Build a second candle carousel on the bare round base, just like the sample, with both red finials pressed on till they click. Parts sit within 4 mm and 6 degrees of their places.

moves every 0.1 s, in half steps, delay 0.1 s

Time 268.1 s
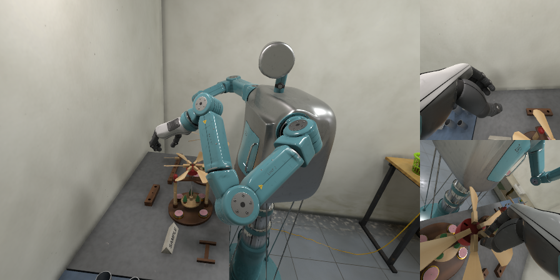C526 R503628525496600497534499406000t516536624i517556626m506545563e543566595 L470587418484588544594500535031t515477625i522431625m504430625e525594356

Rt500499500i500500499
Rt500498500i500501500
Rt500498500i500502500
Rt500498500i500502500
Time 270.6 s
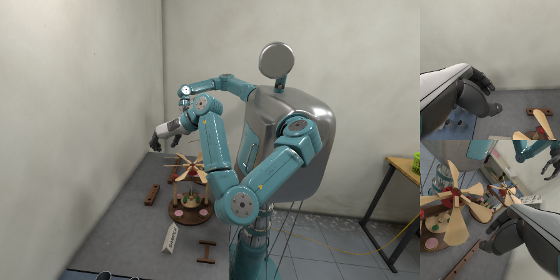C526 R475626537500600502515502401010t515529625i515565626m506543574e530564590 L470587417484588544594500535031t515477625i522431625m504430625e524594356

R469592538502512501500
R477596535502512501500
R483596534499510502500
R483596534499510502500
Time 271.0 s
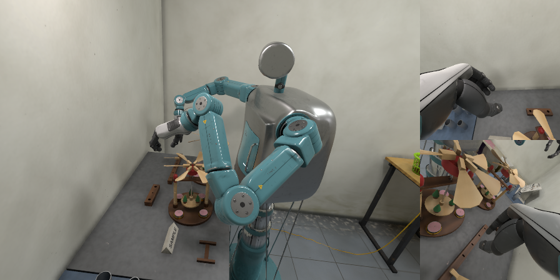C526 R467648546501600502505502400010t515529625i515565626m506543574e524572586 L470587418484588544594500535031t515477625i522431625m504430625e524594356

R481596537499512502500e470538476
R478594538499512502500
R475588539499512502500
R479574536499510502500
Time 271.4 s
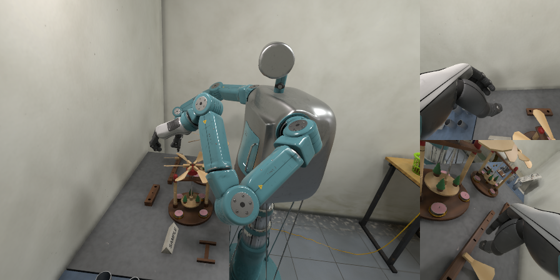C526 R463668554501600501496501400010t515529625i515565626m506543574e517582579 L470587418484588544594500535031t515477625i522431625m504430625e524594356

R481556528499508502500e485556466
R491530516e493538480
R499510506
R499500502
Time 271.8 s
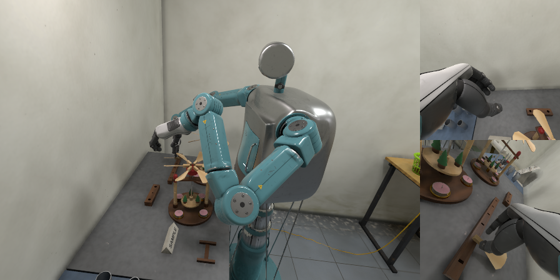C526 R460678559500600500492500400010t515529625i515565626m506543574e515590574 L470587418484588544594500535031t515477625i522431625m504430625e524594356

hold
R498502499
R497512501
R496522500
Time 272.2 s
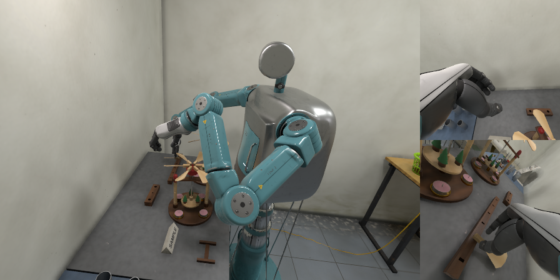C526 R459679559500600500492500400010t515529625i515565626m506543574e515591573 L470587418484588544594500535031t515477625i522431625m504430625e524594356

R497526498
R498524499
R500516500
hold
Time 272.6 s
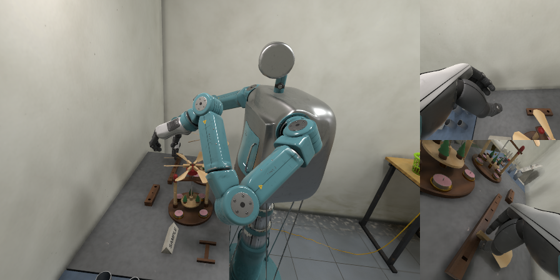C526 R459683559500600500492500400010t515529625i515565626m506543574e513595570 L470587418484588544594500535031t515477625i522431625m504430625e524594356

hold
hold
Rt500506500i501493500
hold
Rt500506500i501492500
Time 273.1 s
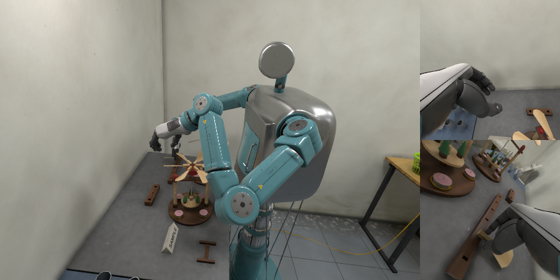C526 R459684559500600500492500400003t515533625i516560626m506543574e513595569 L470587418484588544594500535031t515477625i522431625m504430625e524594356

Rt500505500i501493500
Rt500502499
Rt500505498i501494497m500500499
Rt501509497i502490496m500500497
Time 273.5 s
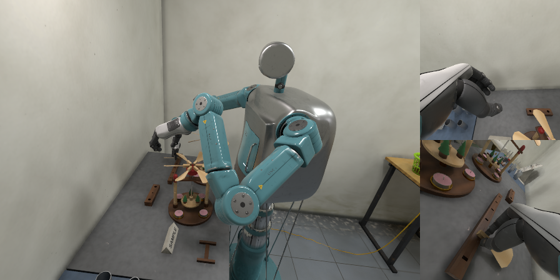C526 R459684559500600500492500400000t515535625i516557627m506543574e513595569 L470587418484588544594500535031t515477625i522431625m504430625e524594356

Rt501511496i502490495
R502492501m500500497
R502476501t501510497i501489496m500500497
R500458500500508500500m500500497
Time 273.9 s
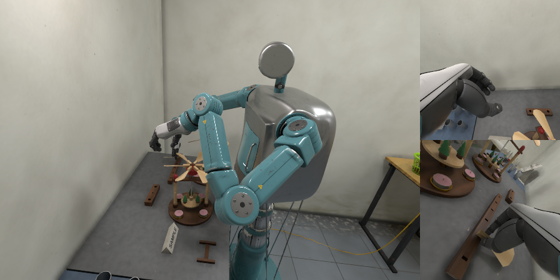C526 R459682559500600500492500400000t515536624i516556626m507543571e513595570 L470587418484588544594500535031t515477625i522431625m504430625e524594356

R499444502500520500500
R501430503500534500500m500500497
R501414503500546500500
R502404504500552500500m500500497
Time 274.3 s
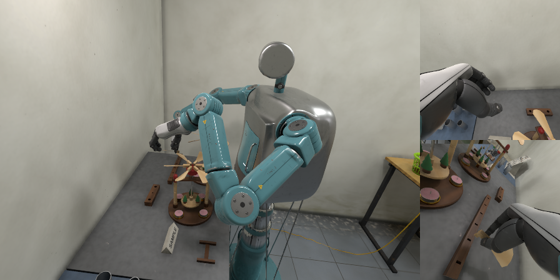C526 R459669559500600501473501404000t515536624i516556626m507544567e520585580 L470587418484588544594500535031t515477625i522431625m504430625e524594356

R504402505499554502500
R503402506497554501500m500500497
R502402508498554499500
R503402511498554499500
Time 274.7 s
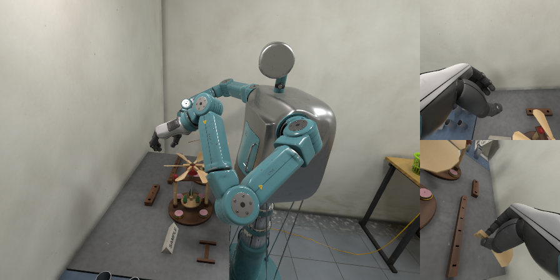C526 R460648561499600501438501421000t515536624i516556626m507544564e535572591 L470587418484588544594500535031t515477625i522431625m504430625e524594356

R504402514498554499500m500501499
R504404516500554500500
R503408518500554500500
R503416518500548500500
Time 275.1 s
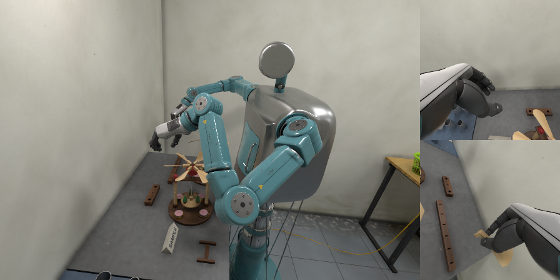C526 R460627564499600502412500452000t515536624i516556626m507545563e547566596 L470587418484588544594500535031t515477625i522431625m504430625e524594356

R503430515498540499500
R503454511498528499500
R501480505
hold
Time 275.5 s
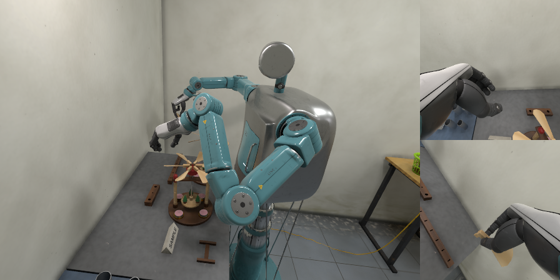C526 R461614567500600501403500476000t515536624i516556626m507545563e552565597 L470587418484588544594500535031t515477625i522431625m504430625e524594356

hold
hold
hold
R501500498
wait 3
B499503499
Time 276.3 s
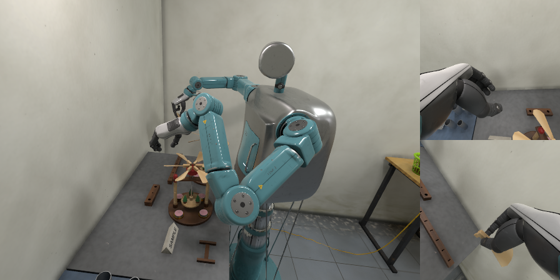C526 R461614567500600501403500475000t515536624i516556626m507545563e552565597 L470587418484588544594500535031t515477625i522431625m504430625e524594356

B496510496
B492521492
R503498495 B489532488
B486541484
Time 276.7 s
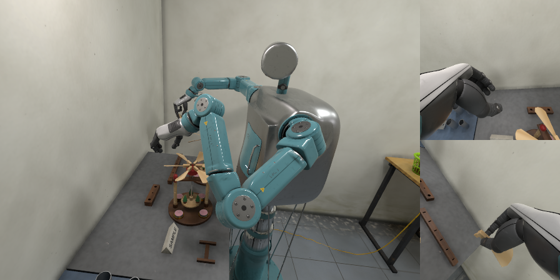C526 R466615563500600500403500477000t515536624i516556626m507545563e556565593 L472587414485588544594500534031t515477625i522431625m504430625e525594352

B483548481
B480554479
B479558478
B479560477
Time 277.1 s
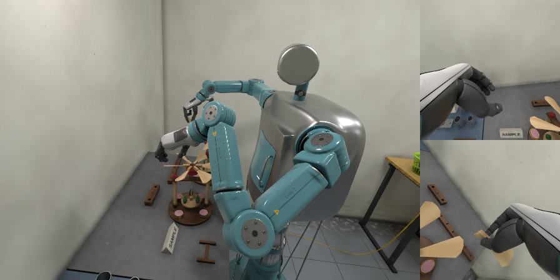C526 R483615548500600501401500483000t515536624i516556626m507545563e573565574 L479587399487588545596500528031t515477625i522431625m504430625e529594336

B479559477
B480557478
B482553479
B484546481
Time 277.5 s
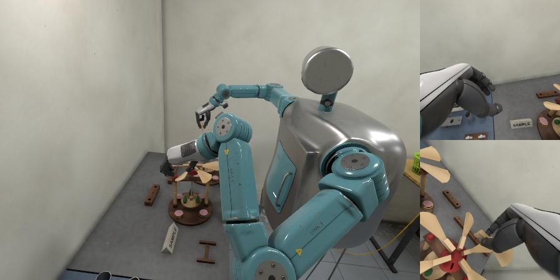C526 R501614529500600501400500490000t515536624i516556626m507545563e593565549 L487587380490588546598500521031t515477625i522431625m504430625e532594314

B486538485
R498502503 B489529489
B493519492
B497509496
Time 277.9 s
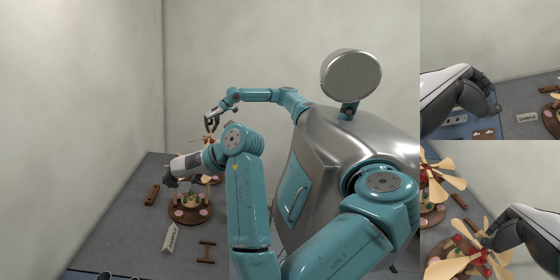C526 R511614517500600501400500494000t515536624i516556626m507545563e605565531 L491587369492588547599500517031t515477625i522431625m504430625e533594300

hold
hold
hold
hold
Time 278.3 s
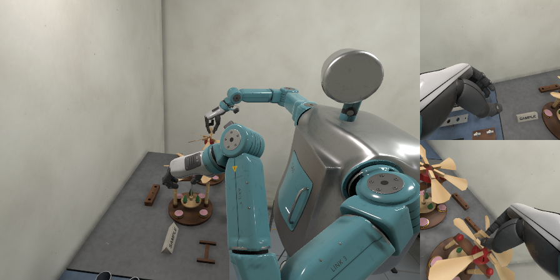C526 R511615517500600501400500495000t515536624i516556626m507545563e607565528 L491587369493588546599500516031t515477625i522431625m504430625e533594298

hold
hold
hold
R503500511500514500500
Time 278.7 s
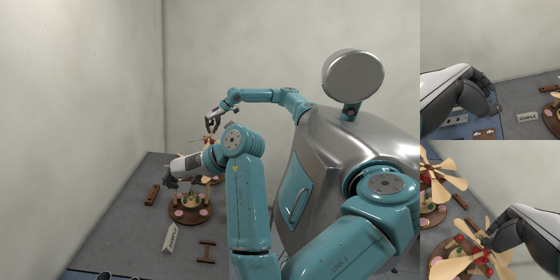C526 R512615517500600501400500495000t515536624i516556626m507545563e607565528 L491587369493588546599500516031t515477625i522431625m504430625e533594298

R509500521500532500500
R513502530500548500500
R514504536500558500500
R514508536500562500500
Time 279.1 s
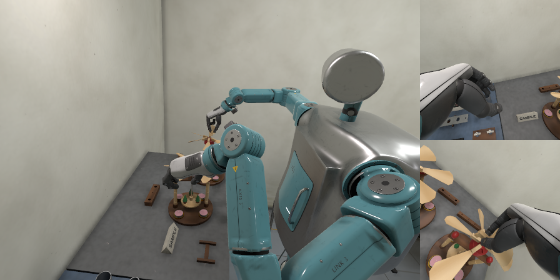C526 R514615521501600500402501521000t515536624i516556626m507545563e609564528 L491587369493588546599500516031t515477625i522431625m504430625e533594298

R513510533500564500500
R510514527502566501500
R510518522502566501500
R509522517500566500500
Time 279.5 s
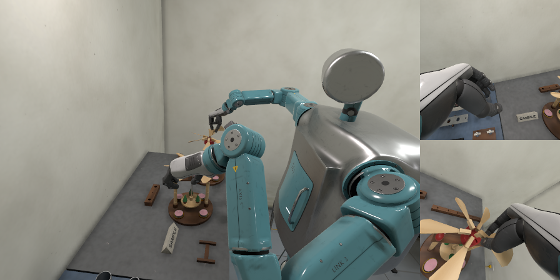C526 R516617528500600500423500564000t515536624i516556626m507545563e608565528 L491587369493588546599500516031t515477625i522431625m504430625e533594298

R508522514500564500500
R505520507500554500500
R504518505500542500500
R502512501500524500500
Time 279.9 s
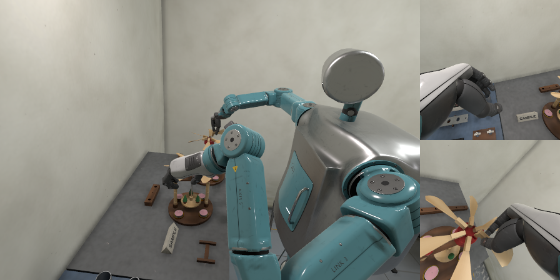C526 R518622531500600500457500590000t515536624i516556626m507545563e600566528 L491587369493588546599500516031t515477625i522431625m504430625e533594298

hold
R500500500
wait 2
R500500500
hold
R501500503
Rt503510497
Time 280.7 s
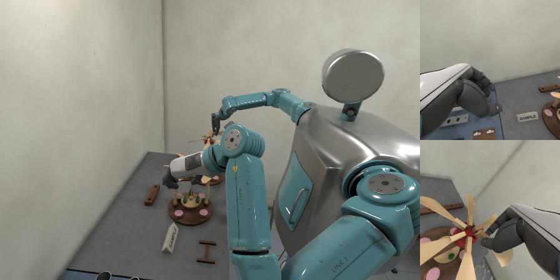C526 R518623531500600500463500593000t515536624i516556626m507545563e597566528 L491587369493588546599500516031t515477625i522431625m504430625e533594298

hold
hold
R497504501500500493500
R496508502501500487500
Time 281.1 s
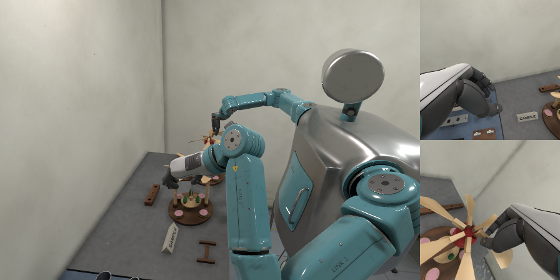C526 R518623531500600500463500593000t516536624i516556626m507545563e598566528 L491587369493588546599500516031t515477625i522431625m504430625e533594298

R496508502500500488500
R500508500
R500512500t501511497
R500516500
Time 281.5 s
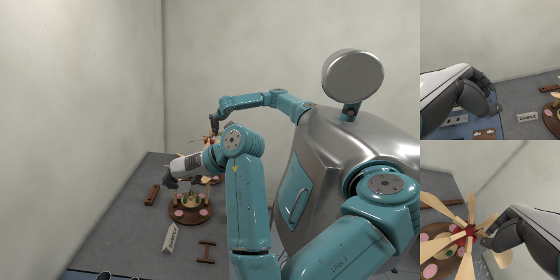C526 R518624531507600500463503593000t516536624i516556626m507545563e594567528 L491587369493588546599500516031t515477625i522431625m504430625e533594298

R500512500
hold
hold
hold
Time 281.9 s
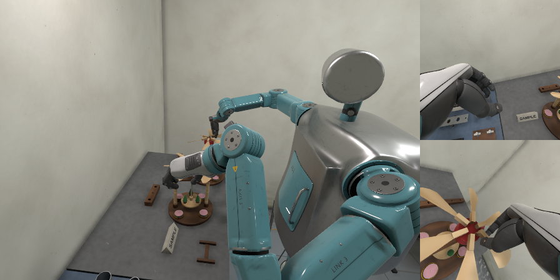C526 R518627531507600500463503593000t516536624i516556626m507545563e594567528 L491587369493588546599500516031t515477625i522431625m504430625e533594298

hold
R500506500502500501500
R500510500503498499500
R503510499506496497500
R503508499509494496500
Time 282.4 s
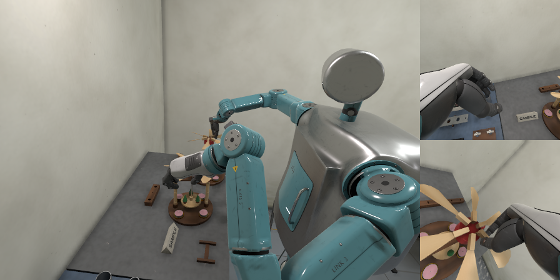C526 R518628531507600501462502593000t516536624i516556626m507545563e594568528 L491587369493588546599500516031t515477625i522431625m504430625e533594298

hold
hold
hold
Rt500505498i501495498
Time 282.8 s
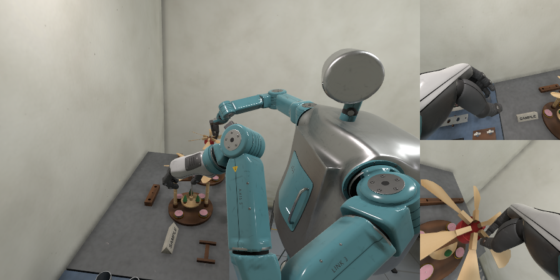C526 R518629532509599505460499592000t516536624i516556626m507545563e593568528 L491587369493588546599500516031t515477625i522431625m504430625e533594298

Rt501500500i500499500
Rt500499500i500501500
Rt500499500i500501500
Rt500498500i500502500
Rt500497500i499503500
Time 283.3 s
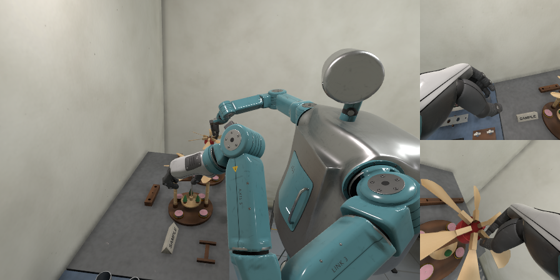C526 R518629532509599505460499592002t516534625i516558626m507545563e593568528 L491587369493588546599500516031t515477625i522431625m504430625e533594298

Rt500496500i499505500m500499504
Rt500498500
Rm500498505
Rm500500506
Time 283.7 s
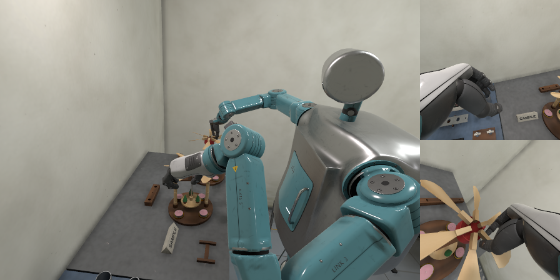C526 R518629532509599505460499592007t516531625i515562626m507544566e593568528 L491587369493588546599500516031t515477625i522431625m504430625e533594298

Rt499500500
Rm499501504
hold
Rm500500502
